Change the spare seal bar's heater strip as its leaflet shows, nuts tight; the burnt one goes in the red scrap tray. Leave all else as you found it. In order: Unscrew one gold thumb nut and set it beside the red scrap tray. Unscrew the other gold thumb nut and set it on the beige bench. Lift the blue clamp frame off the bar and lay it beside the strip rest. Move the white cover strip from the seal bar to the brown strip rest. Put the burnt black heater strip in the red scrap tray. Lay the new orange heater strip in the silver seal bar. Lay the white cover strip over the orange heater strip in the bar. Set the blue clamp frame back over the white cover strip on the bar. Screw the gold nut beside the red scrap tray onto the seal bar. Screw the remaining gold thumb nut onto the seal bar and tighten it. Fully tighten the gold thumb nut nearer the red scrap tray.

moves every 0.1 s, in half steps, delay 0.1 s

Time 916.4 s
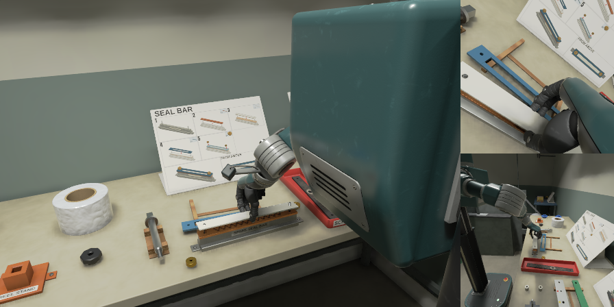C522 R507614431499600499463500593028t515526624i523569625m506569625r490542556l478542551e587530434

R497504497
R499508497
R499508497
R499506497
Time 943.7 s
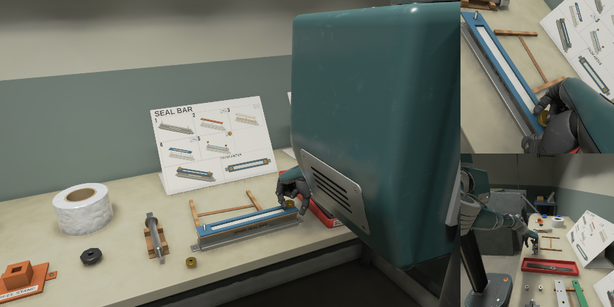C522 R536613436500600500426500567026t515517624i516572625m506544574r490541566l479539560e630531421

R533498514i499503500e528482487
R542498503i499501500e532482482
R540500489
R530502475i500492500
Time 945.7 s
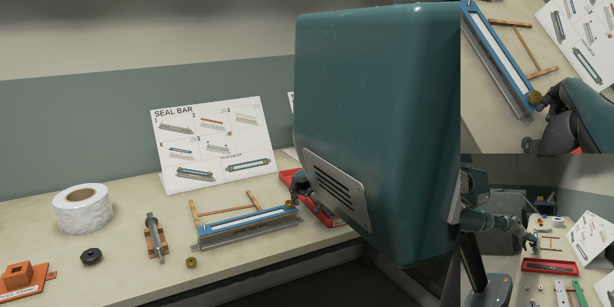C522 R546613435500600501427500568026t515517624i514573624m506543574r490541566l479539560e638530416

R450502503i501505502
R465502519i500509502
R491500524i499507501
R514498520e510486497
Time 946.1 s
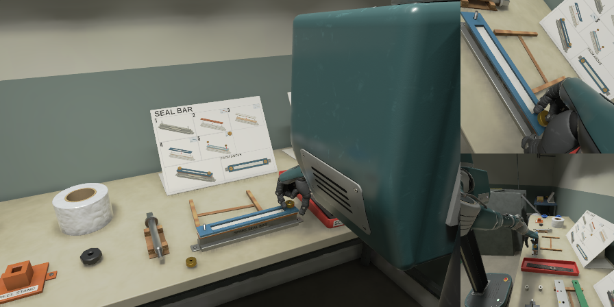C522 R536613436500600500426500567026t515517624i516572625m506544574r490541566l479539560e630532421

R534498512e526480488
R542498503i499501500
R541500487
R530502475i500492500
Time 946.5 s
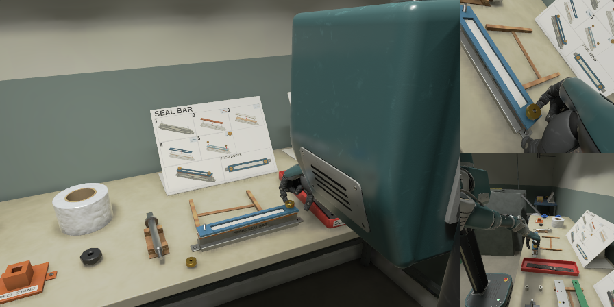C522 R542613439500600501426499567031t515517624i515583625m506544574r490541566l479539560e634529419

R508502467i501490500
R483500466i502490500
R459500472i502493500
R445500482i502498500
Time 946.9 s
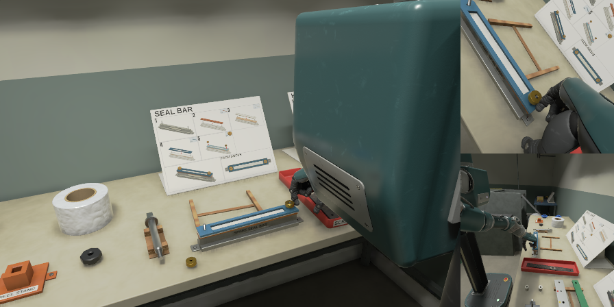C522 R546613435500600501427499568026t515517624i514573625m506543574r490541566l479539560e638530416

R450502503i501506501
R465502519i500509501
R491500524i499507500
R511498521i499504500
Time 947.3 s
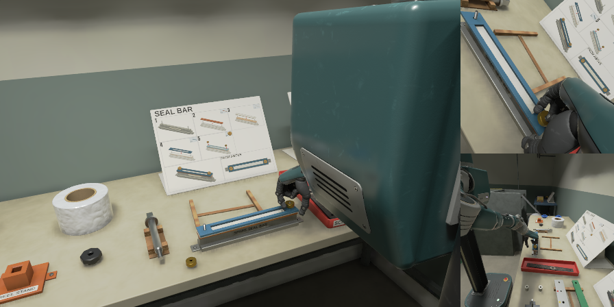C522 R536613436500600500426500567026t515517624i516572625m506544574r490541566l479539560e630532421

R507500522e501486503
R491502520
R487502512
R495500502
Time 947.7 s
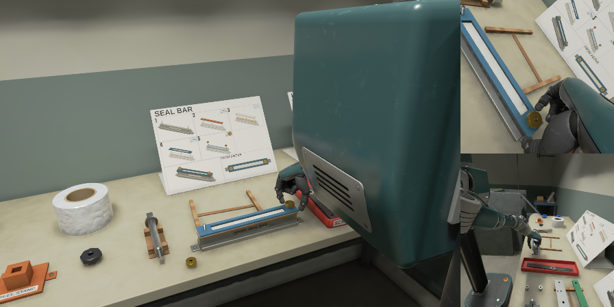C522 R537614441500600500426500567028t515517624i515576625m506544574r490541566l479539560e629530422

hold
hold
hold
hold
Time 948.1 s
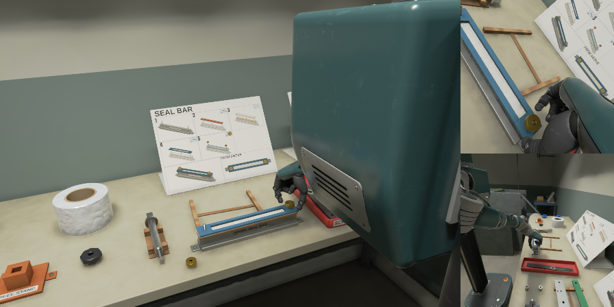C522 R536614442500600500426500567028t515517624i515576625m506544574r490541566l479539560e629530422

R503498492
R507498486
R513498481
R515498482
R516498491
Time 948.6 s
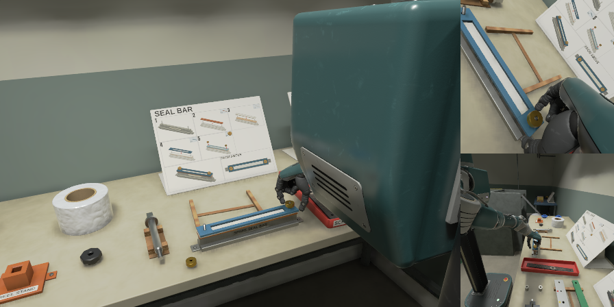C522 R538613439500600500426500567028t515517624i515576625m506544574r490541566l479539560e631530421

R520500499
R524500498i500494500
R524500494i500492500
R519502488i501489500
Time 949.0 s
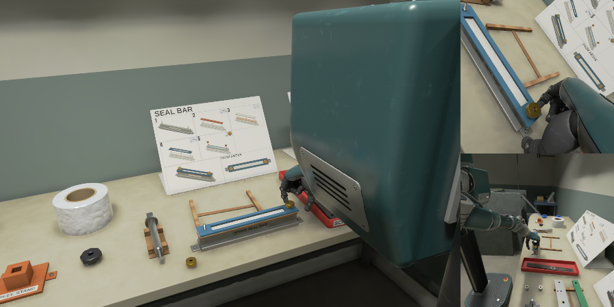C522 R542613439499600500426499567031t515517624i514583625m506544574r490541566l479539560e635530419

R513502483i502488499
R506500479i502488499
R498500476i502490499
R489500477i502493500
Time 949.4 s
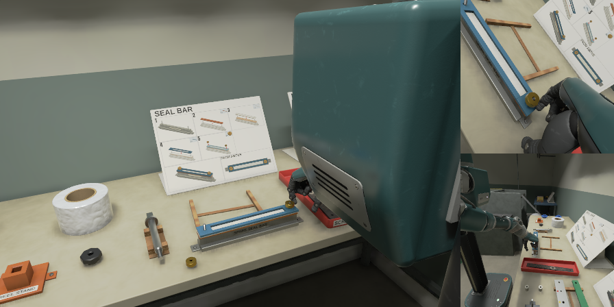C522 R546613437500600501426499568027t515517624i514574625m506543574r490541566l479539560e638530416

R483500481i502497500
R478500485i501501500
R474500489i500505501
R474500495i500508501e477500515
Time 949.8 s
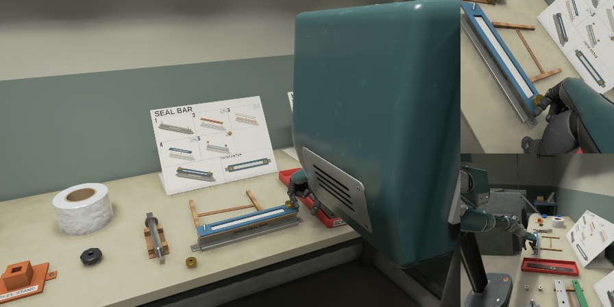C522 R543613434500600500426500567022t515517624i516565624m506543574r490541566l479539560e636531418

R474500501i500511502
R478500507i499513502
R483500511i498514502
R492500516i498512501
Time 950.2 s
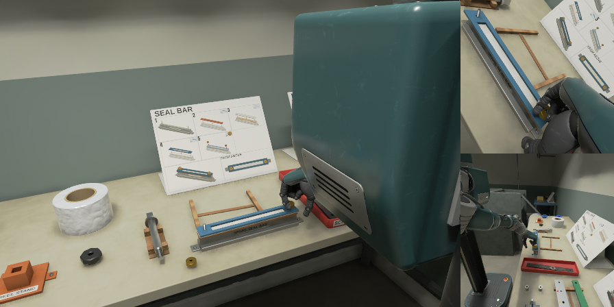C522 R538613434500600500425500567025t515517624i517571625m506544574r490541566l479539560e632531420

R499500515
R505498510i499500499
R509498510i500495499
R514498509
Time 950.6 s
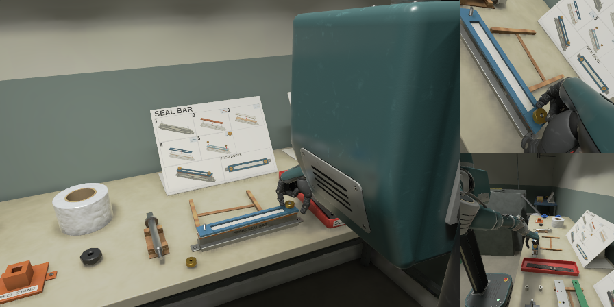C522 R538614437500600500426500567031t515517624i515582626m506544574r490541566l479539560e632531421

R519500507i500494500
R523500500i500493500
R524500494i500491500
R519502488i501489499
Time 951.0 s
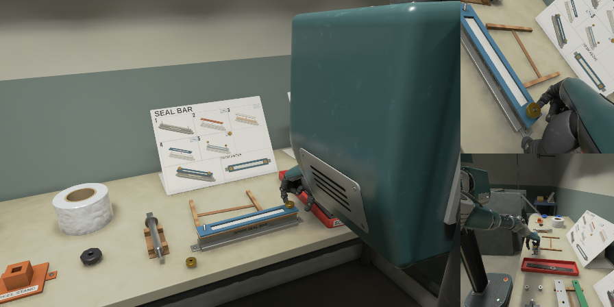C522 R541613439500600500426499567031t515517624i514583626m506544574r490541566l479539560e635530419

R515502482i501488499
R506500479i502488499
R498500476i502490499
R489500477i502494500
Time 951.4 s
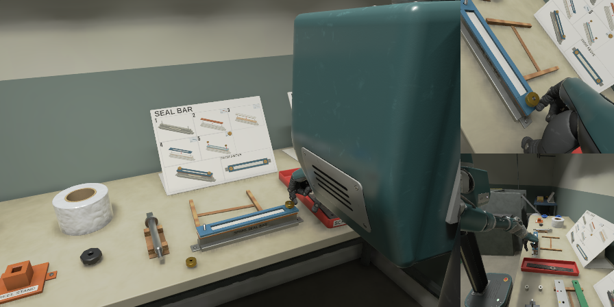C522 R546613437500600501426499567026t515517624i514573625m506543574r490541566l479539560e638530416

R484500479
R478500484i501502501
R474500489i500505501
R472500494i500509501
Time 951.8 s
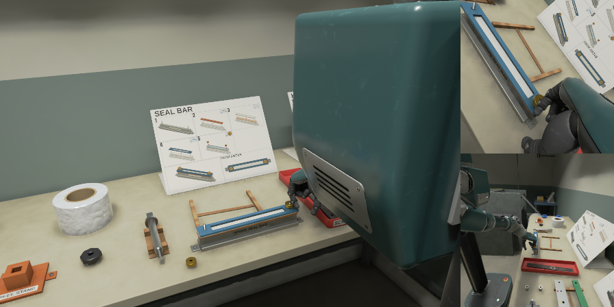C522 R543613434500600500426500567022t515517624i516566624m506543574r490541566l479539560e637531417

R475500499i500511501
R478500507i499514502e483496513
R483500511i498515502
R490500516i498513501
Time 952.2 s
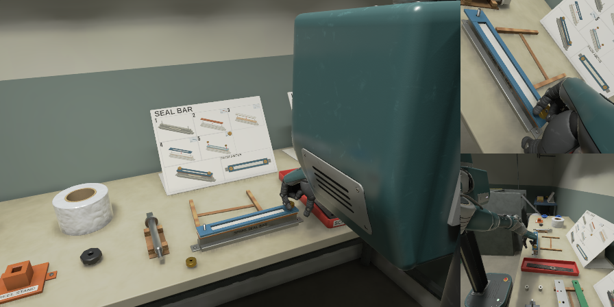C522 R538613434500600500425500567026t515517624i517572625m506544574r490541566l479539560e631531421

R499500515i498508500
R505498510i499500499
R509498510i500496500
R514500507i500494500
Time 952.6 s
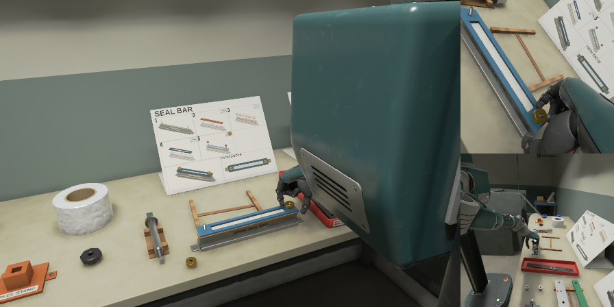C522 R538614438500600500426500567031t515517624i515582625m506544574r490541566l479539560e632531420

R519500505i500494500
R522500499i500493499
R522500493i501491499
R519500488i501489499
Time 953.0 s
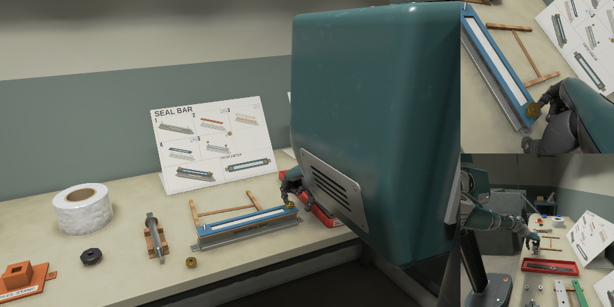C522 R542613439500600500426499567031t515517624i514583626m506544574r490541566l479539560e635530419

R515500482i502488499
R506500479i502488499
R498500476
R489500479i501496500
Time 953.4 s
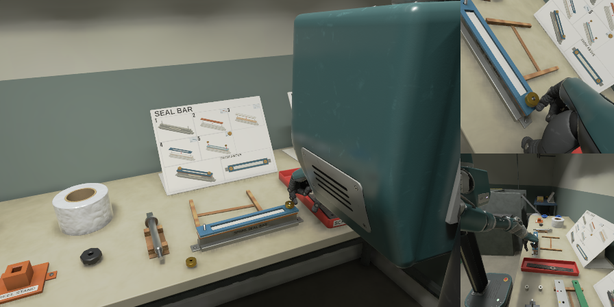C522 R546614437500600500426500567027t515517624i515574625m506543574r490541566l479539560e638530417

R483500481i501500501
R478502484i501503501
R473502486i501506502
R471502492i500510502
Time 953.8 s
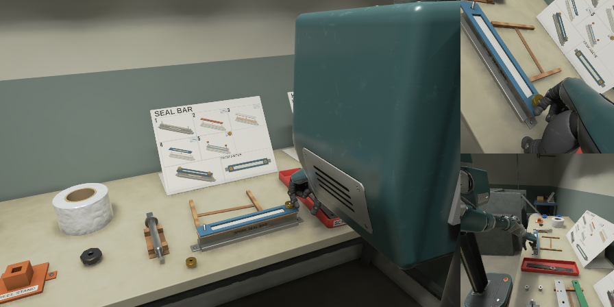C522 R544614434500600501426499567022t515517624i516566624m506543574r490541566l479539560e637531417

R473500499i500513502
R478500507i499516502e483496513
R484500513i498515501
R490500516i498512500
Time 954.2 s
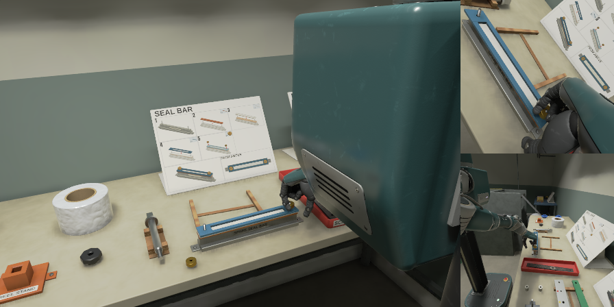C522 R538614434500600500425500567026t515517624i517572626m506544574r490541566l479539560e632532420

R498498512
R505498508i499498499
R507498511i500494500
R494502517i500494500
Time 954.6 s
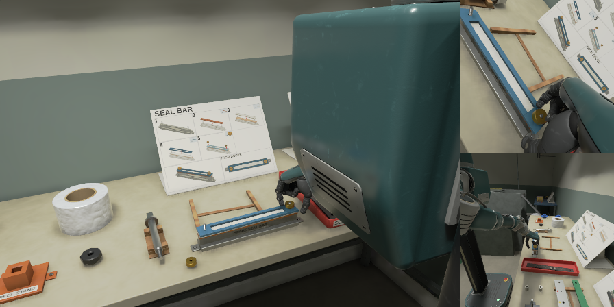C522 R538614437500600500426500567031t515517624i515583625m506544574r490541566l479539560e632531421

R481504523i500494500
R482502515i500497500
Ri500499500
hold
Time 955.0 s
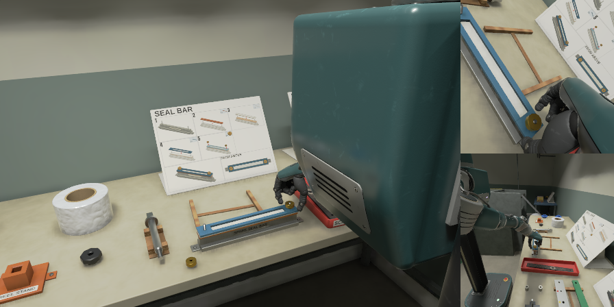C522 R536614442500600500426500567028t515517624i515576625m506544574r490541566l479539560e629531422

R501498496
hold
hold
R503498492
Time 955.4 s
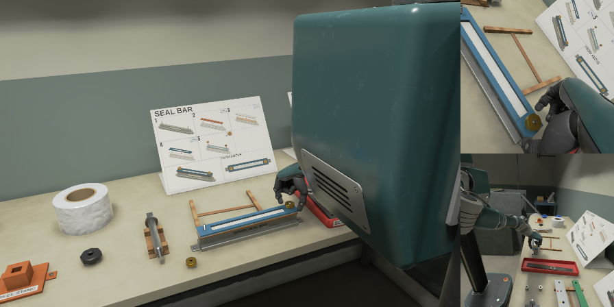C522 R536614441500600500426500567028t515517624i515576625m506544574r490541566l479539560e629531422

R509496488
R513496483
R515498482
R516500491
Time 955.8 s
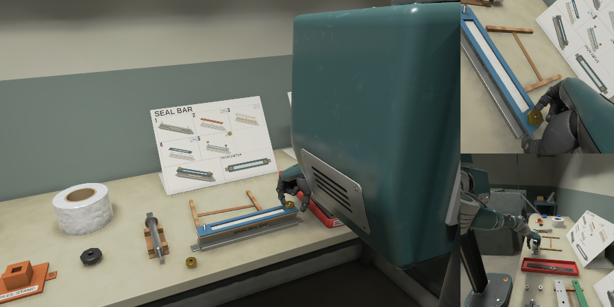C522 R539614439500600500426499567029t515517624i515579626m506544574r490541566l479539560e632531420

R520500499
R524500498i500494499
R524500494i500491499
R519500488i501490499
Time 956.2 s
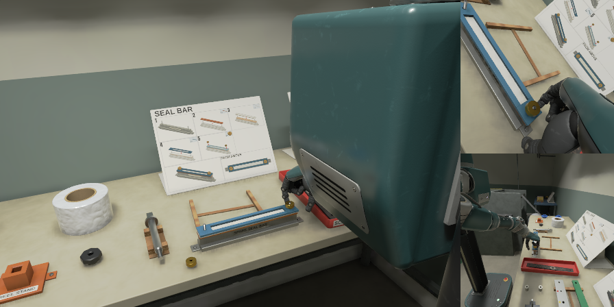C522 R543614439500600501426499567031t515517624i513583625m506544574r490541566l479539560e636530418

R513500483i502489499
R506502479i503488499e505494498
R499500480i502494500e500496500
R490500479
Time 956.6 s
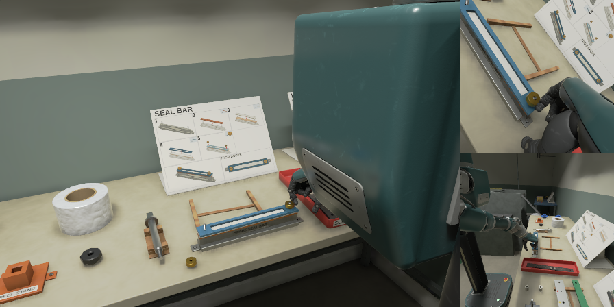C522 R546614437500600501426499568028t515517624i514576625m506543574r490541566l479539560e638529417

R484500475
R475500474i503494500
R468500471
R461500473
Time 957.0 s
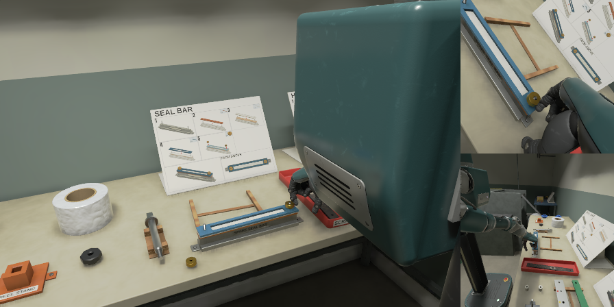C522 R545614437501600502429499570027t515517624i514575625m506543574r490541566l479539560e636531417

R455500473i504496500
R454500475
R453500477i503502501
R454500479i503505501
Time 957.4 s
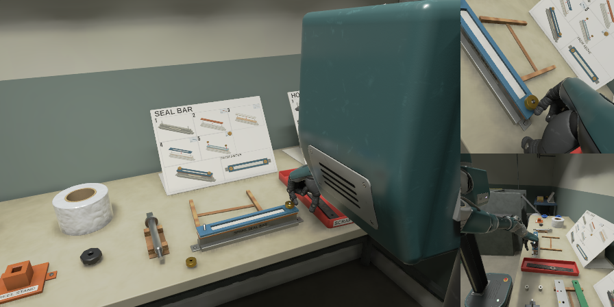C522 R544614439502600503430499571023t515517624i515567624m506543574r490541566l479539560e634532419

R458500481i503510502
R466500481i503514502
R481502489i505506500
R496502516i502501500
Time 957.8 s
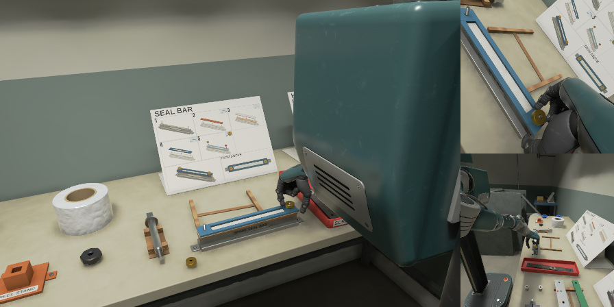C522 R537614437500600501426500567028t515517624i517578626m506544574r490541566l479539560e631532421

R492504527i498499499
R489502517i497498499
hold
hold
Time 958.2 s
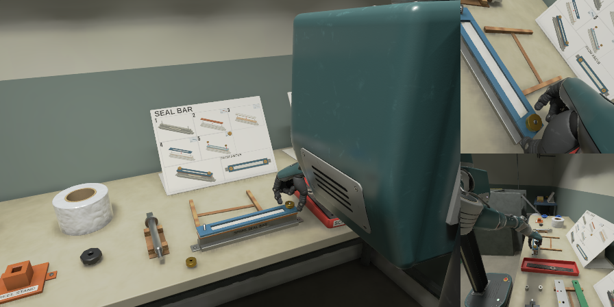C522 R536614441500600500426500567028t515517624i516577625m506544574r490541566l479539560e629531422

hold
R495482496
R488464491500498500500e495476507
R462460475500494500500e477480517
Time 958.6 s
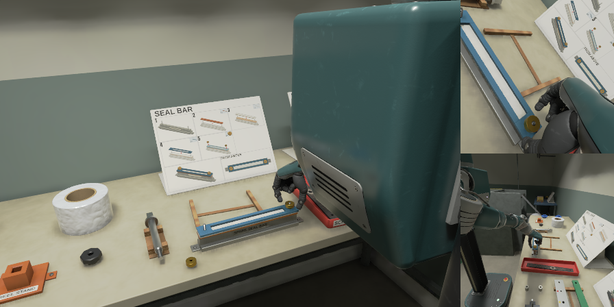C522 R536612441500600500426500567028t515517624i516576625m506544574r490541566l479539560e629531422

R433468456500488500500t500502500i499499500e450494526
R412482444501484498500t500504500i499497500e428504533
R405492440501482498500e416514531
R404500437500482500500i500498500e408518526
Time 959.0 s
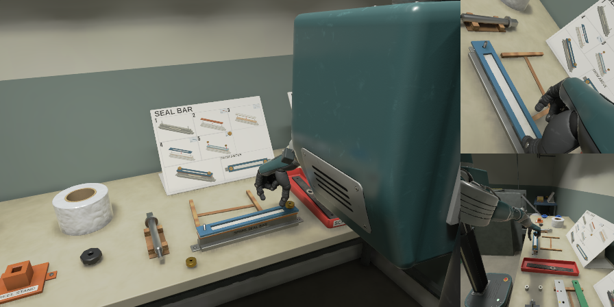C522 R520606433500600500420500559025t515519624i515575625m506544574r490541566l479539560e619528428

R406500436500482500500t501515497i502485498m500500498r500500498l500501498
R406498438500484500500t500501500i500500501m501500500r500499500l500501500
R405498440500484500500t501515497i502486497m500500499r500500499l500500499
R404498437499482502500t499493501i499506501m500500501r500500501l500499501e401512502
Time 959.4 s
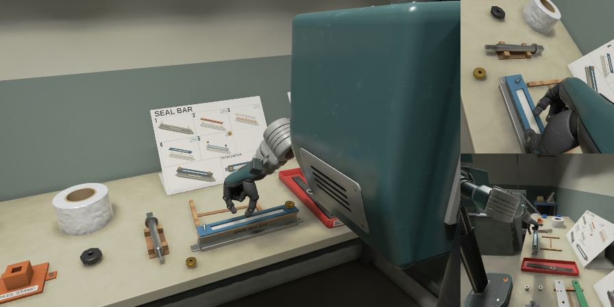C522 R497606419501600500412500547013t515527623i516568625m507543573r490540566l479540559e593534433

R406500438499482502500e399504497
R407502440500482500500m500500501l500500501
R414510443500484500500t500496501
R435530457499488502500
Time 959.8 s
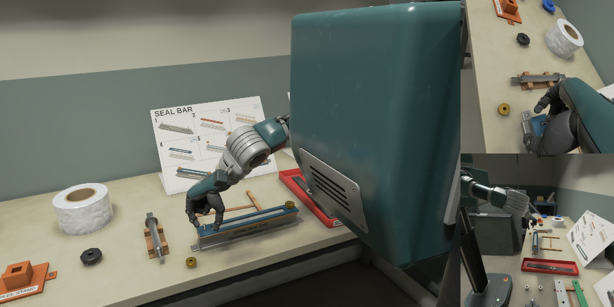C522 R476607406501600500406501535021t514522624i515572625m506543574r490540566l479539560e571536431

R461550473
R483554487e480534484
R496544494502500501500
R501526498
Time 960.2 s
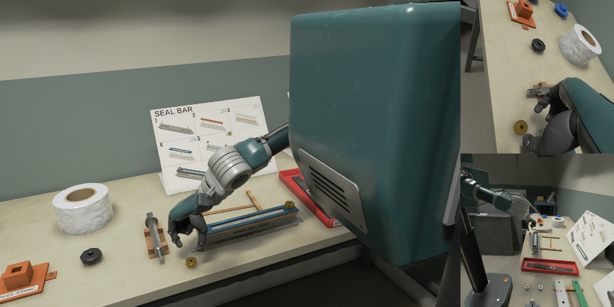C522 R471617403500600499405501532022t515521624i515572625m506543574r490540566l479539560e566542428

hold
hold
hold
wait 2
R499510497
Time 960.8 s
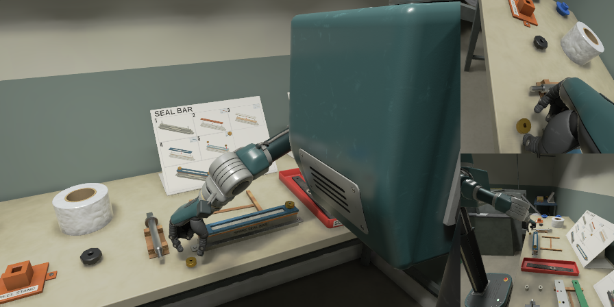C522 R471619403500600500405500532022t515521624i515572625m506543574r490540566l479539560e566544427

R499520497
R499526497
R499528497
R499526497
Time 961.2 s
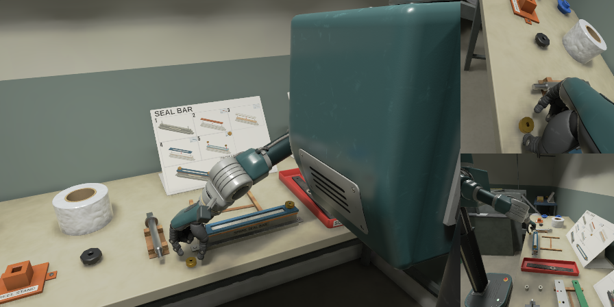C522 R471622403500600500405500532022t515521624i515572625m506543574r490540566l479539560e565546426

R501520498
R501512498
hold
hold
